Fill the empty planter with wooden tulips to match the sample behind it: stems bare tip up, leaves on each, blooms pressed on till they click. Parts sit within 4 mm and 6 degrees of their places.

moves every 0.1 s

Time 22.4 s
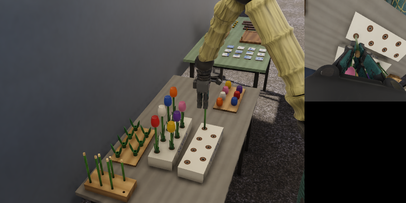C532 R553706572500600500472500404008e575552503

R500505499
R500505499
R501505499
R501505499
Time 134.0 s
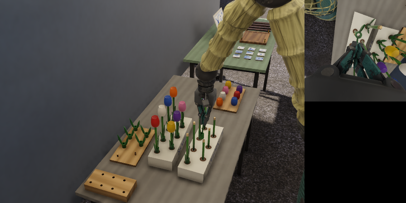C532 R548691521500600500409500542003e576540451

R505502501
R505503501
R504503500
R502504500
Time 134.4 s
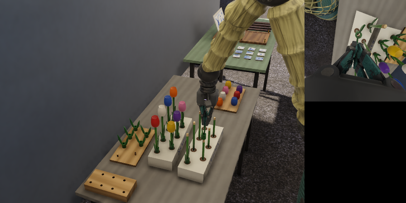C532 R549692521500600500409500542003e576540453

R501505500
R501505500
R500505500
R500505499
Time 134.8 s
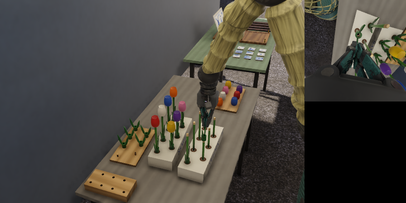C532 R550695522500600500409500542003e575540455

hold
hold
hold
hold
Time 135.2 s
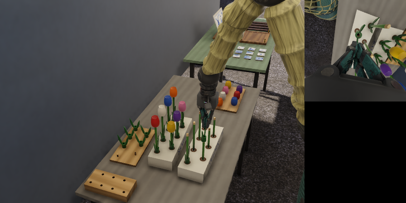C532 R550696521500600500409500542003e575540456

R500500500
R500504500
R501511500
R501521500
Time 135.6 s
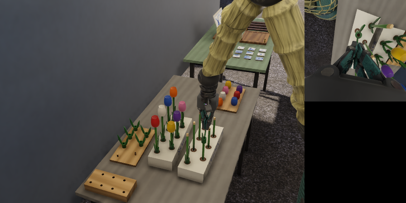C532 R550699521500600500409500542003e574541458

R500530500
R500535500
R500536500
R500533499
